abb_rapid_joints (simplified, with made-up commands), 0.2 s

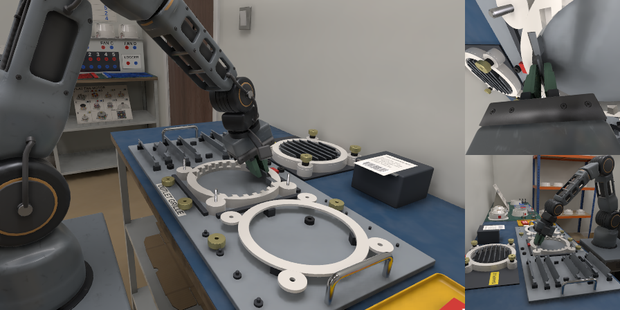R joints -14 16 117 -12 25 114, 514 99 843, 40 1 -92, -92 0 -40, 10. Torso joints 361. Base. Camera 132 -475 1129, 45 82 -35, 88 -47 3
MoveAbsJ [-14.4,15.7,116.9,-12.4,25.2,114.5], v10, fine, tool0;
g_MoveTo 10.2;
Set_torso [360.5];
Set_base [0.0,0.0,0.0];

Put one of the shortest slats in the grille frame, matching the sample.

MoveAbsJ [-14.4,15.3,117.0,-12.3,25.4,114.3], v10, fine, tool0;
g_MoveTo 16.8;
Set_base [0.2,0.0,0.0];
